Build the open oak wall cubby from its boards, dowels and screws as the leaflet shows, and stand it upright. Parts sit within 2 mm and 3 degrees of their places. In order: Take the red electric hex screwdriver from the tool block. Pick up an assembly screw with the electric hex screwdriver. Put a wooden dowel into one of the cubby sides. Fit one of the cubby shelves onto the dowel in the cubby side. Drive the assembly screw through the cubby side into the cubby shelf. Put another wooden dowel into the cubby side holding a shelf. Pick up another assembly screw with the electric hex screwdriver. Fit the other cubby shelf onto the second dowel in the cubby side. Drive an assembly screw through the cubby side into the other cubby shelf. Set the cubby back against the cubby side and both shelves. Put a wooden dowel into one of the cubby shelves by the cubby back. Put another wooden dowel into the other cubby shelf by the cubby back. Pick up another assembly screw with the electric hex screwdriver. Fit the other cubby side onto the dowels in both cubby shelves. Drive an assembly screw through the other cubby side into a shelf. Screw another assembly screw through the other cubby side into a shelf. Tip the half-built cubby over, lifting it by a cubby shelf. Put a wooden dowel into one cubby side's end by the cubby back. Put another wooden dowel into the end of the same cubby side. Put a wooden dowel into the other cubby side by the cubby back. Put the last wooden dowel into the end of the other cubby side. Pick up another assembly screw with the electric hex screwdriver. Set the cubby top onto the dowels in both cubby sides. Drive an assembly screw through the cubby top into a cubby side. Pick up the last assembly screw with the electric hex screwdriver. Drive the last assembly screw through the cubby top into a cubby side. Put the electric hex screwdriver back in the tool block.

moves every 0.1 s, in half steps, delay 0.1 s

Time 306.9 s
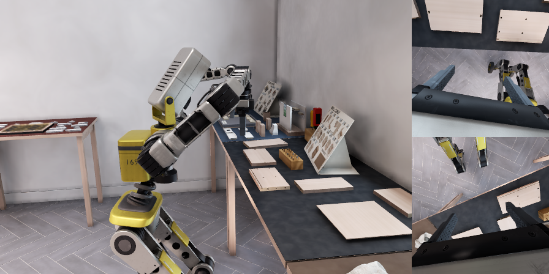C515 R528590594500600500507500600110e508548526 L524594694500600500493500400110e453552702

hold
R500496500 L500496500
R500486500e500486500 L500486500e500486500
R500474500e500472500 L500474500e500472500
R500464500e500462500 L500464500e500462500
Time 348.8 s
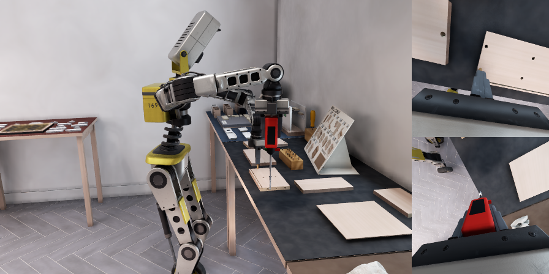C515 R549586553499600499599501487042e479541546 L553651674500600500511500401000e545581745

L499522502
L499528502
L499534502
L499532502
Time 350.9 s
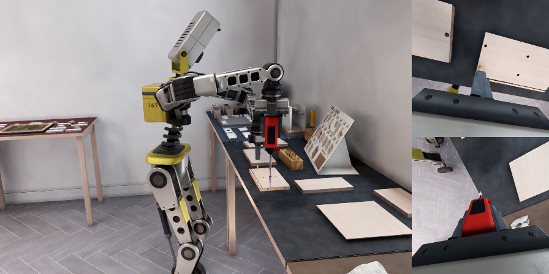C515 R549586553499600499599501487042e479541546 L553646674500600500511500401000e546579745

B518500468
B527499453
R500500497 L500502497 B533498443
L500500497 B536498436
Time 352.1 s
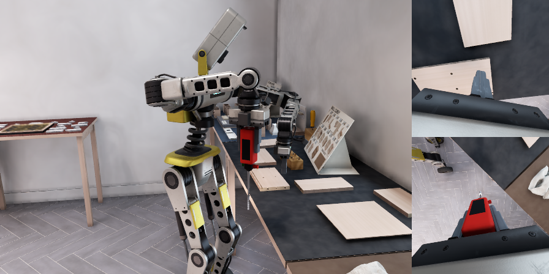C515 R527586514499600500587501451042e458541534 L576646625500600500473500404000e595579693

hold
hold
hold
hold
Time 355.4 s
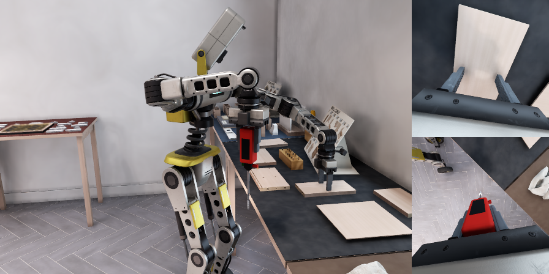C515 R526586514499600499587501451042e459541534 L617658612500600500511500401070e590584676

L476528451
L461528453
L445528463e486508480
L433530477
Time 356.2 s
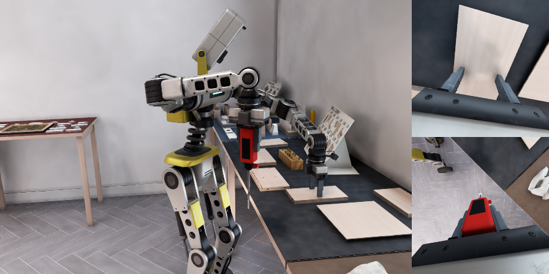C515 R527585515499600499587501451042e459541534 L602658598502600500511500401070e585584665

L426530491
L426530491
L427530493
L427530493
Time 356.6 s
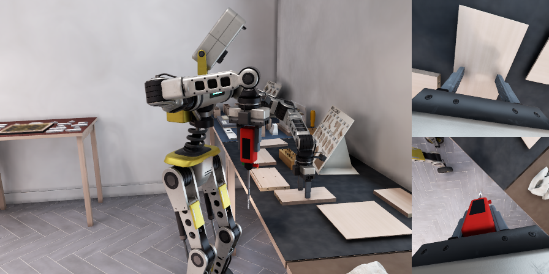C515 R527585515499600499587501451042e459541534 L589658595502600500511500401070e584585665

L426530491e486514488
L426530491
L427530493
L426530494
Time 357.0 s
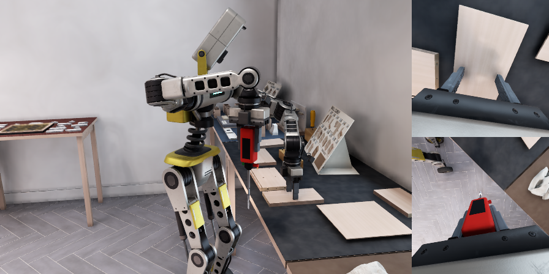C515 R527585515499600499587501451042e459541534 L576658593502600500511500401070e582586662

L426530494
L427530493
L427530493
L429528494
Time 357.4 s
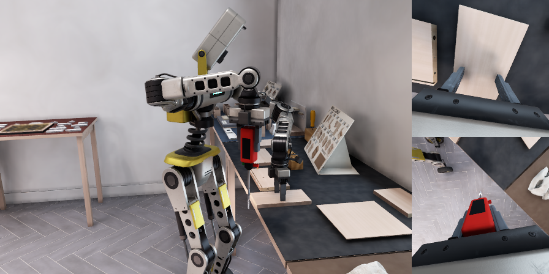C515 R527585515499600499587501451042e459541534 L564658590501600500511500401070e579588659

L437524496
L452520498
L470518501
hold
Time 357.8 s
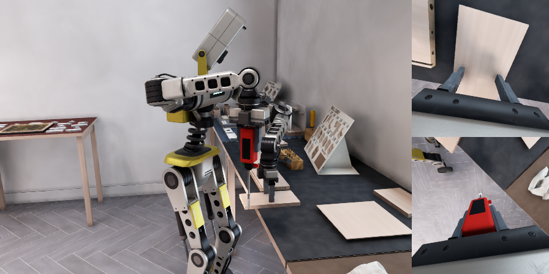C515 R527586515499600499587501451042e459541534 L553658589501600500511500401070e576589655

L489518504
hold
hold
L495492503
L500466506500500500500e516478506
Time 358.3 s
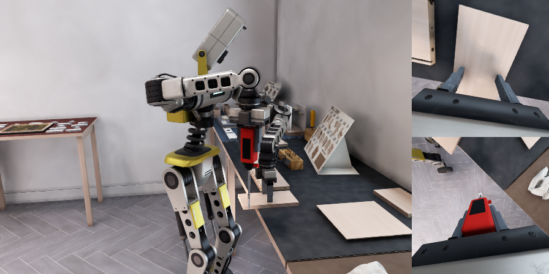C515 R527586514499600499587501451042e459541534 L552658589500600500511500401070e575589655

L523452528e534470524
L534458558e550476556
L546472579e554484575
L552480587e550486586
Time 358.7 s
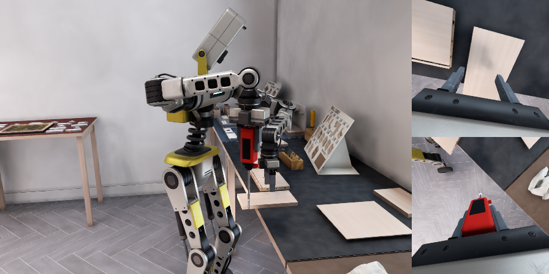C515 R527585514499600500587501451042e459541534 L557649597501600500511500401070e582585661

L552484590e544486593
L552486590e537484595
L554486591e530480597
L552486593e522480600
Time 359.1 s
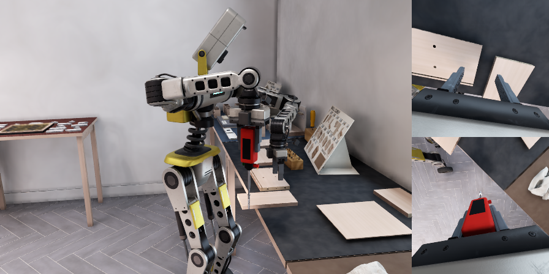C515 R527586514499600500587501451042e459541534 L569646617501600499511499401070e592581682

L552486593e513478601
L552486590e506476600
L552486590e497476598
L552486590e490474597
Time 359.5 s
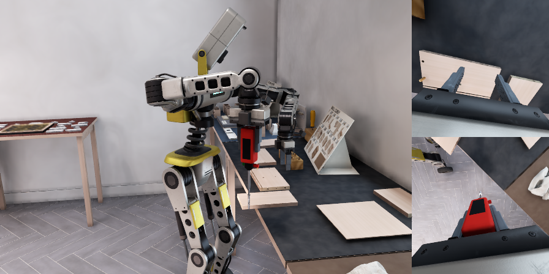C515 R527586514499600500587501451042e459541534 L580642638501600500511499401070e596576704

L552486587
L547486580
L536490563
L524494542
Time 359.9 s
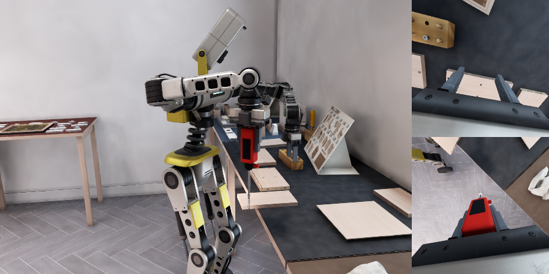C515 R527586514499600500587501451042e459541534 L591639656501600500511500401070e592571725

L511498520
L503500505
hold
L500500500
hold
B500500504
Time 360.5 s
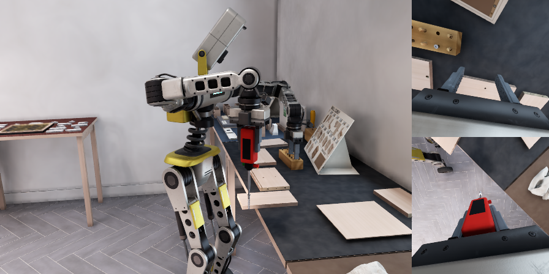C515 R527586514499600499587501451042e459541534 L593639660501600500511500401070e590569731

B500500512
B500500520
R502498501 B500500528
R502498501 L500500503 B500500536
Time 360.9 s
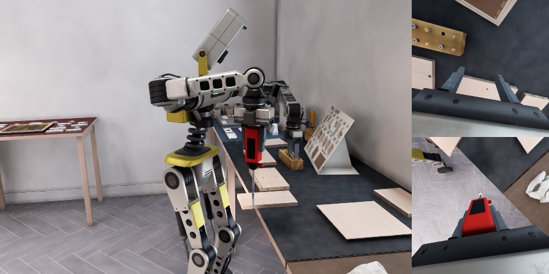C515 R532586516499600499589501454042e463541533 L593639663501600500514500401070e588569734

B500500543
B500500550
R502498501 B500500556
B500500562
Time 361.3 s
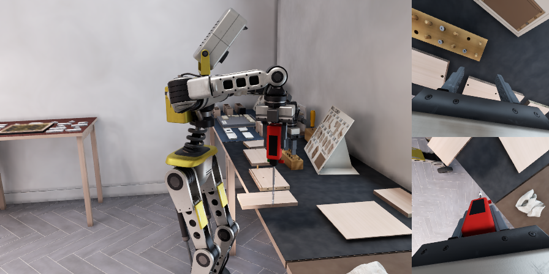C515 R550586524499600499594501466042e480541532 L592639678501600500527500404070e577569747

B500500567
R500496503 B500500571
L499500502 B500500575
B500500578
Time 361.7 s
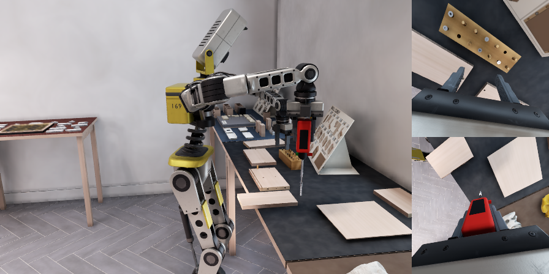C515 R577586540499600499599501486042e506541534 L586639700501600500546500411070e557569765

B500500579
R500498500 B500500580
R500498500 B500500581
B500500581
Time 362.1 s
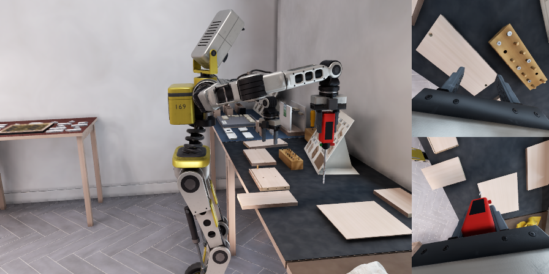C515 R603586567499600499599501510042e536541544 L573639724501600501566500425070e529569780

B500500579
B500500576
B500500573
B500500570
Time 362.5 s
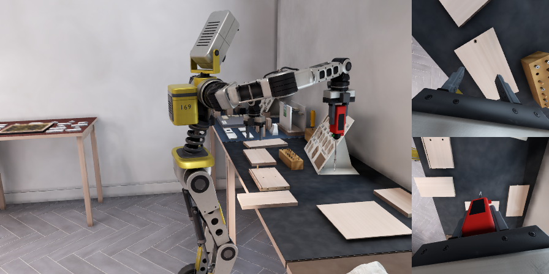C515 R622586599499600499594501534042e563541560 L554639744501600501583500444070e498569788

B500500565
B500500560
B500500554
R498498499 B500500547
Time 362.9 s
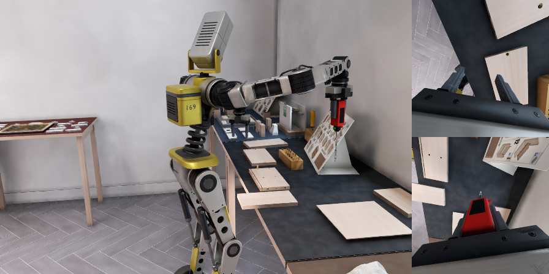C515 R631586629500600498585501553042e581541579 L536639757501600501592500462070e472569788

B500500540
R500498497 B500500533
L501500498 B500500525
B500500517
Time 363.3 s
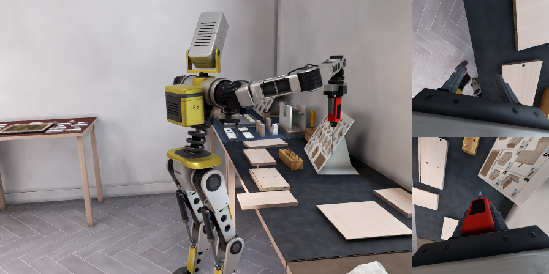C515 R634586648500600499578501563042e591541592 L523639763500600501597500474070e455569786

R500498497 L503500500 B500500509
B498500504
L500500500 B491500507
R498496499 B482500516
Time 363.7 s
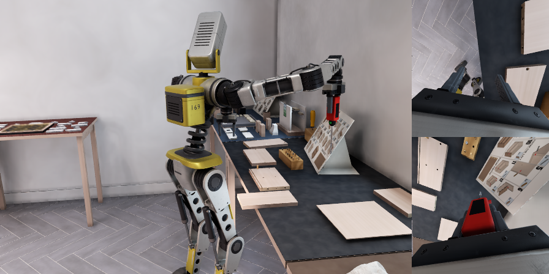C515 R634586653500600499575501566042e593541595 L519639764500600501597500477070e451569785

B473500525
R496494502 B465499533
L497500500 B457498540
B450498546
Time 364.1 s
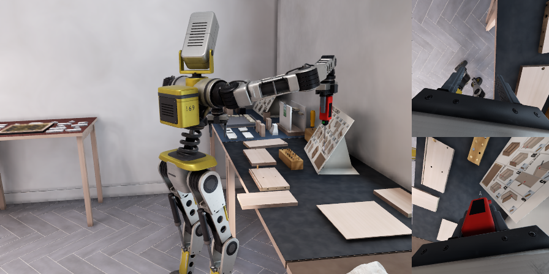C515 R625586657500600499570501571042e588541596 L503639760500600501599500484070e434569775

B444498551
B440497555
L498498499 B436496559
R500498500 B434496562
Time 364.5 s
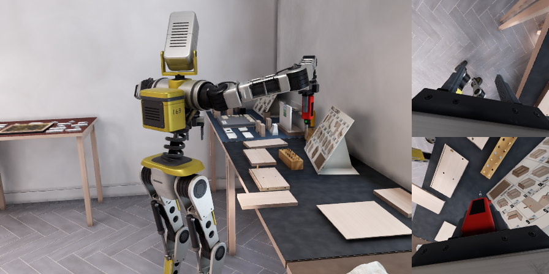C515 R606586663500600499559501581042e579541598 L469639746500600501600500500070e398569750

B433496563
B433496562
L500500500 B434496560
B437497558
